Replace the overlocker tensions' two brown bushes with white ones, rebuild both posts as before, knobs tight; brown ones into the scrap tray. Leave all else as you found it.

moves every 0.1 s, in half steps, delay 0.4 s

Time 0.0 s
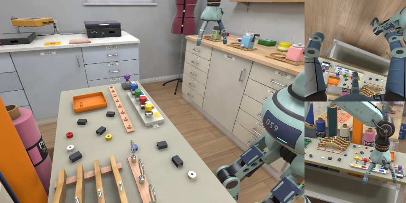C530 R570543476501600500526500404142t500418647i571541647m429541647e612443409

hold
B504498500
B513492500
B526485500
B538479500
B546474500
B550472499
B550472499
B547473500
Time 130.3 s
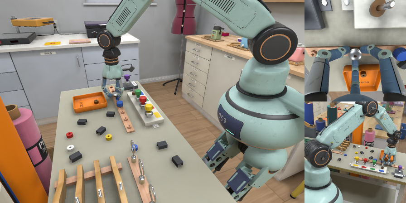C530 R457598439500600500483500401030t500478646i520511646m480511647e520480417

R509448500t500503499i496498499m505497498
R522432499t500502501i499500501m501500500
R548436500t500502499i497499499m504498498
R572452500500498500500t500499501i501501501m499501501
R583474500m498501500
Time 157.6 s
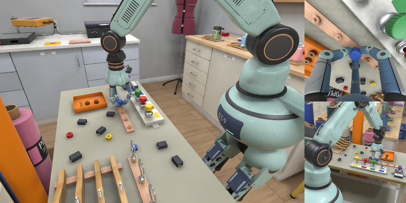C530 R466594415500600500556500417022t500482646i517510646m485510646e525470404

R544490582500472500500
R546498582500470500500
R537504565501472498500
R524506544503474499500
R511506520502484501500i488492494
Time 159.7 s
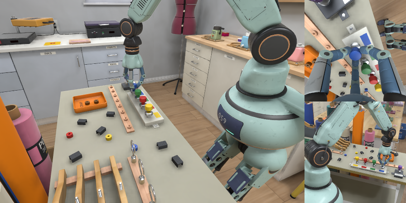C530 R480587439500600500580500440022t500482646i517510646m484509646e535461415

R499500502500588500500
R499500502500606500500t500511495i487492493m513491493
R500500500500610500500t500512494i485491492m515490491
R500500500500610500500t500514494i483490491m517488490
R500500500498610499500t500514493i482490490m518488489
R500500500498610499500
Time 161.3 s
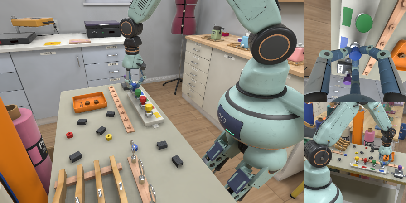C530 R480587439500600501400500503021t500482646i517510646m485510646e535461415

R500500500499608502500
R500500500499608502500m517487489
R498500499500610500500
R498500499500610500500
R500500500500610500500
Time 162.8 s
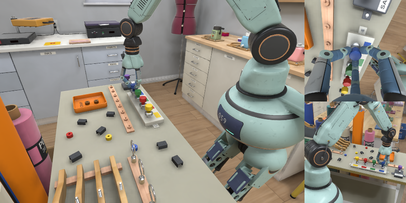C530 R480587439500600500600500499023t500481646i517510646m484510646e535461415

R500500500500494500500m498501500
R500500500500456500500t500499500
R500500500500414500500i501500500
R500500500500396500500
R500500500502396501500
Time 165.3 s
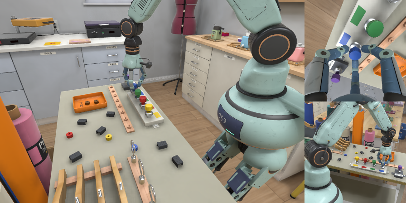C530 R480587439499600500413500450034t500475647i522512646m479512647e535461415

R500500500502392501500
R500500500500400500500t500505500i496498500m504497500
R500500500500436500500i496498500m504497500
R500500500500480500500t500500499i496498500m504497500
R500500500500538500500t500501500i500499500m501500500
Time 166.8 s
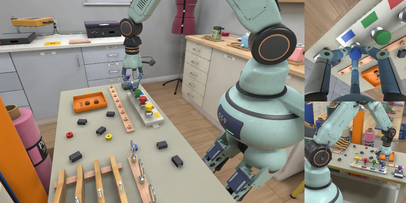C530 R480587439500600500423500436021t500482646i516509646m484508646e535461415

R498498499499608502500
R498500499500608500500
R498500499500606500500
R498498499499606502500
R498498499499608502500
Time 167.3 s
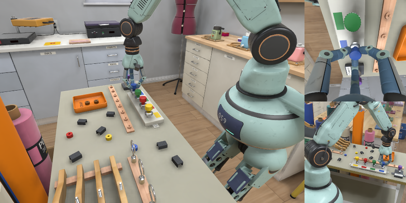C530 R480587439500600501405500532021t500482646i516509646m484509646e535461415

R498500499500608500500
R497500501500608500500
R499498502499608502500
R499498502499606502500
R499500502500608500500
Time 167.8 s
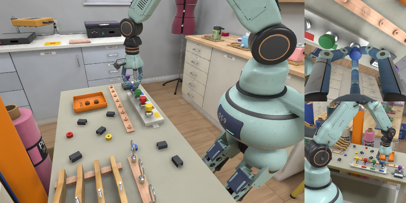C530 R480587439500600501467499594021t500482646i516509646m484509646e535461415

R500498500500608500500
R500498500500608500500
R499500502500608500500t500511495i486493493m514492493
R500500500500606500500t500504499i495498498m505497498
R500498500500600500500t500499500i501500500m499500500
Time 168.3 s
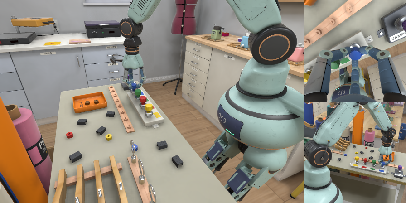C530 R480587439500600501570499571021t500482646i516509646m484509646e535461415

R500500500500562500500t500497500i503501500m497501500
R500500500500522500500t500496500i503502500m496502500
hold
Rm497502500
R500500500500492500500t500498500i501501500
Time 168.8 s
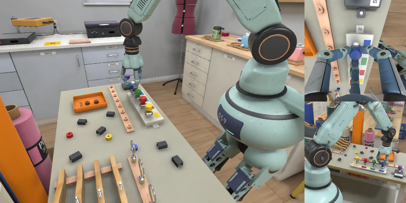C530 R480587439500600500599500484024t500480647i518510646m483510647e535461415

R500500500500454500500i501501500
R500500500500412500500i501501500
R500500500500392500500t500499500
R500500500500390500500i501501500
R500500500500390500500
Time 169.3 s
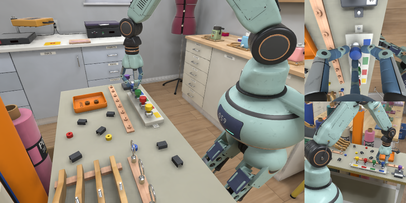C530 R480587439500600501598500482032t500477647i520511646m479512647e535461415

R500500500500390500500
R500500500500390500500
R500500500500390500500
R500500500500392500500
R500500500500390500500
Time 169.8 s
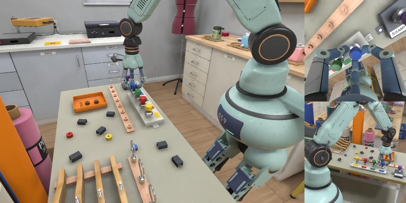C530 R480587439500600500565500576034t500475647i522513646m478512647e535461415

R500500500500390500500
R500500500500392500500
R500500500500390500500
R500500500500390500500
R500500500500392500500
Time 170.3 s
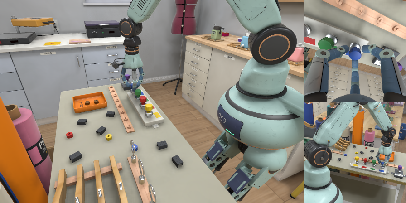C530 R480587439500600501468500595034t500475647i522513646m478512647e535461415

R500500500500392500500
R500500500500390500500
R502500501500388500500
R499500502502392501500
R499500502502392501500
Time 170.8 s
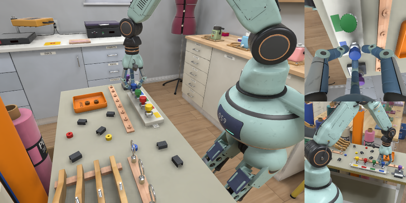C530 R480587439500600500405500530034t500475647i522513646m478512647e535461415

R500500500500390500500
R500500500500390500500
R500500500500392500500
R501500498502392501500t500505500i496498500m504498500
R500500500502390501500
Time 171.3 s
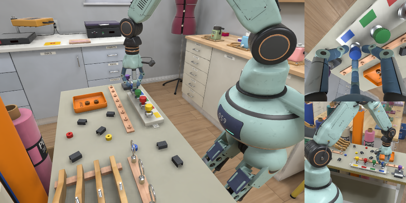C530 R480587439500600501433500426034t500475647i522513646m478512647e535461415

R500500500500398500500t500505500i496498500m504498500
R500500500500432500500t500505500i496498500m505498500
R500500500500478500500t500501500i496497500m504498500
R500500500500538500500i499499500m501500500
R500500500500588500500t500506497i494496497m507496496
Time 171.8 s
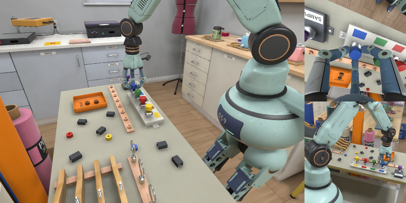C530 R480587439500600500529500404027t500479647i519511646m481511647e535461415

R500500500500606500500t500513494i486493492m514491492
R500502500500610500500t500517492i481490488m519488488
R498500499500612500500t500515493i481491490m518488489
R498498499498610499500
R498500499498610499500
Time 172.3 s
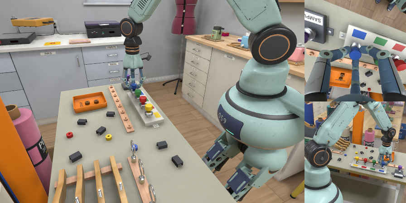C530 R480587439500600500507500400023t500481647i518509647m484510647e535461415

R498500499500610500500i482492490
R500498500500610500500
R500500500499610502500
R498500499499610502500
R498498499498612499500i481493490m517487489
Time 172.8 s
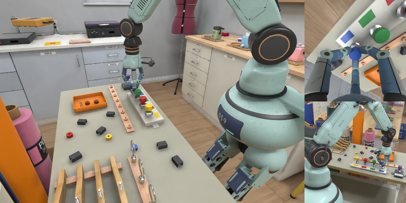C530 R480587439500600501417500444021t500482646i517508646m484510646e535462415

R499500502498610499500
R499500502500610500500
R500498500500610500500
R500500500499610502500
R500500500499610502500
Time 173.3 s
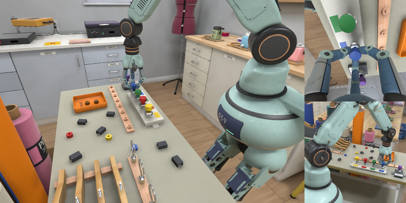C530 R480587439500600500410500543021t500482646i516509646m484509646e535462415

R500498500500612500500
R500500500500610500500
R500500500500610500500
R500498500500610500500
R500500500500612500500
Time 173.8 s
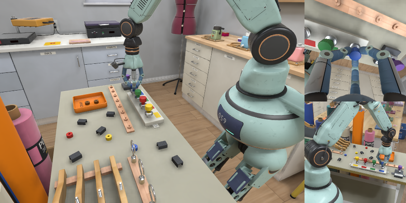C530 R480587439500600500492500600021t500482646i516509646m484509646e535461415

R500500500500610500500
R500498500500610500500t500511495i486494493m514490492
R500500500500610500500t500504499i495498498m505497498
R501500498499602502500t500499500i501500500m499500500
R501500498500564500500t500497500i503502500m497501500
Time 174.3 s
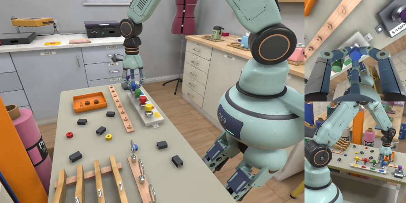C530 R480587439500600501582500557021t500482646i516510646m484509646e535462415

R500500500500522500500t500495500i503503500m496502500
R500500500500504500500m496501500
Rt500498500
R500500500500492500500t500499500
R500500500500454500500t500499500i501500500m499501500
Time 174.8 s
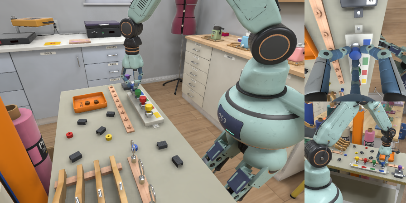C530 R480587439500600501598500480026t500479646i519510646m482511646e535461415

R500500500500412500500
R500500500500394500500t500499500i501500500
R500500500500390500500t500499500
R500500500502390501500
R500500500502392501500
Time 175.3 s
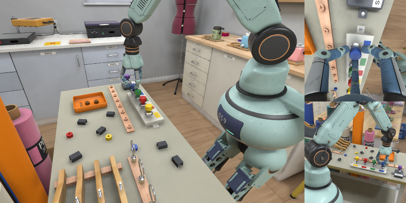C530 R480587439500600500600500503033t500476647i521512646m479512646e535461415

R500500500500390500500
R500500500500390500500
R500500500500392500500
R500500500500390500500
R500500500500388500500
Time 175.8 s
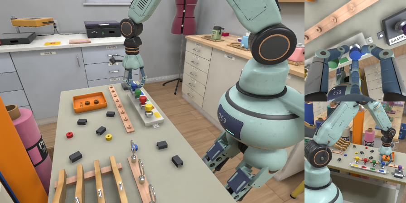C530 R480587439500600501557500582034t500475647i521513646m478513646e535461415

R500500500500392500500
R500500500502392501500
R500500500502390501500
R500500500500390500500
R499500502501392498500
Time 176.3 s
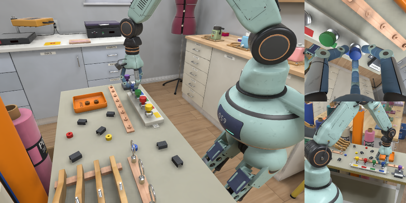C530 R480587439500600500449500586034t500475647i521513646m478513646e535461415

R499500502500392500500
R500500500500392500500
R500500500502390501500
R501500498502390501500
R501500498500390500500
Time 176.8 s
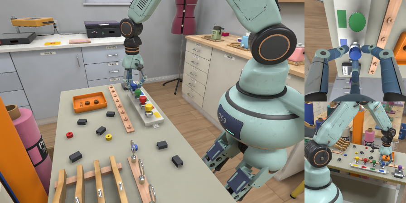C530 R480587439500600500400500500034t500475647i521513646m478513646e535462415

R500500500500390500500
R499500502502392501500
R500500500502390501500
R500500500501390498500
R500500500501390498500t500505500i496498500m504498500
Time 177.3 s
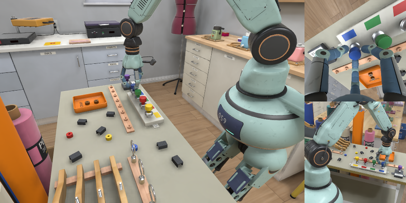C530 R480587439500600500450500414034t500475647i521513646m478513646e535461415

R500500500500392500500
R500500500499398502500t500505500i496498500m504498500
R500500500500434500500t500505500i496497500m504497500
R500500500502480501500t500501500i496497500m504497500
R501500498500538500500t500499500i499498500m500500499
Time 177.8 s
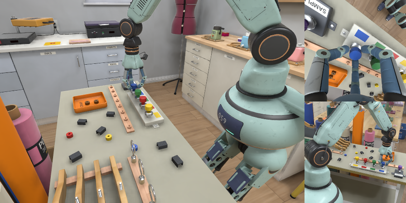C530 R480587439500600500549500413030t500477647i520512646m480512647e535462415

R501500498500584500500t500506497i494496496m507496496
R498500499500604500500t500513494i486494492m513492492
R498500499500608500500i485496493m512491494
R498500499500608500500i484497493m512490494
R498498499499608502500t500512495i482496492m513488493
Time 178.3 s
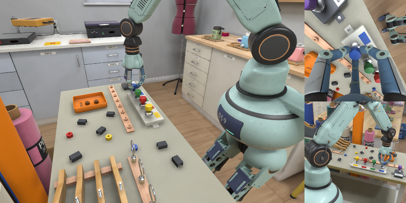C530 R480587439500600500564500423025t500479647i518508647m483510647e535461415

R500498500499610502500t500511496i483498493m510488494
R500500500498610499500t500513494i480498491m511487492
R500500500498608499500t500514494i478497490m513485491
R500500500500610500500t500515493i477497489m513484490
R500498500500610500500i476498489m512482490
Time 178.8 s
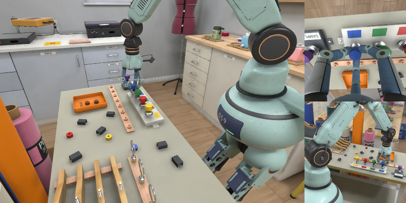C530 R480587439500600501468501405021t500482646i518506646m486512646e535461415

R498498499498608499500i476499489m511481490
R498500499497610501500
R500500500500610500500i475500489m510480491
R499498497500610500500m509479491
R499498497500612500500t501514493i474502489m508477491
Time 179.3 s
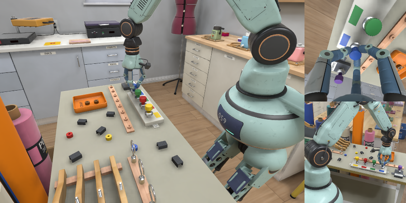C530 R480587439500600501403500477021t500482646i518506646m487513646e535462415

R498500499499612502500t501514493i474504489m507475490
R496500498499604502500
R498498499500566500500t501515493
R501498503500526500500t501514493i477508491
hold
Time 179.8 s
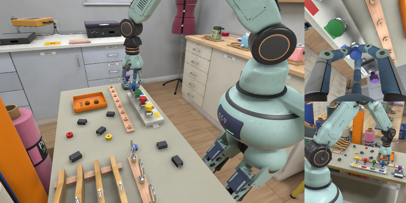C530 R480587439500600500430500571022t500482646i519504646m489515645e535462415

Rt501514493m506472490
Rt501511495i482505494m507480493
Rt500504498i495501498m503494498
Rt500499500i501501500m499500500
R499498502t500497500i502503500m496501500
Rt500495500i503505500m493501501
Rt500490500i509510501m486500501
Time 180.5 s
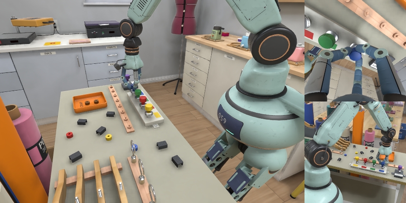C530 R480587439500600501462500592020t500483646i517500645m491517645e535462415

Ri507514501m488498501
Ri504511501m491497501
Rt500499500i500506501m496497501
Ri499502501m498498501
hold
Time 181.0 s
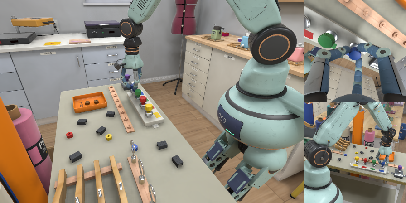C530 R480587439500600500463499593031t500476646i522503645m485519646e535462415

Rm499499500
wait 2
R500486500t500494500i505503500m495503500
R500468500
R500442500i504503500
R500422500m498501500
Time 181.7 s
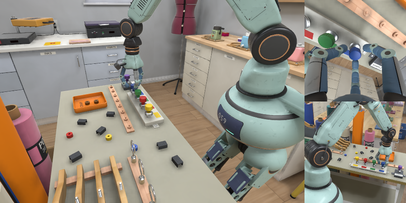C530 R480587439500600500463499593042t500471646i525514647m475515647e535462415

R500414500
R501418498
R500438500
R500460500
R498480499
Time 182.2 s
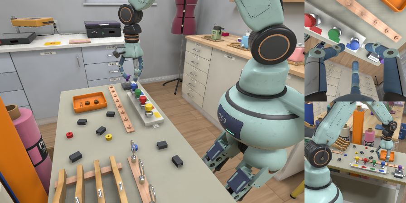C530 R480573439499600501463499593053t500465646i530517647m470517647e541456413

hold
hold
hold
hold
hold
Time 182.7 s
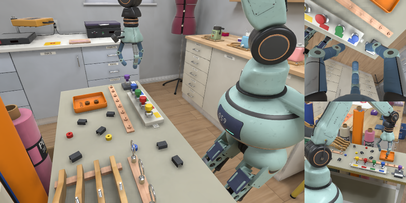C530 R480560439500600501463499593054t500465646i530517647m470518647e548451411

hold
hold
hold
hold
hold
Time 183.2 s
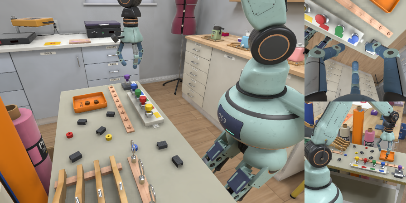C530 R480560439500600501463499593054t500465646i530517647m470518647e548451411

hold
hold
hold
hold
hold
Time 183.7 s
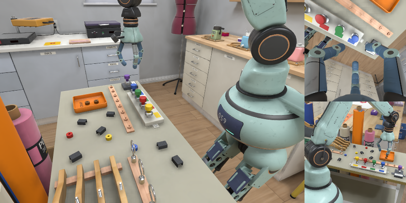C530 R480560439500600501463499593054t500465646i530517647m470518647e547451411

done
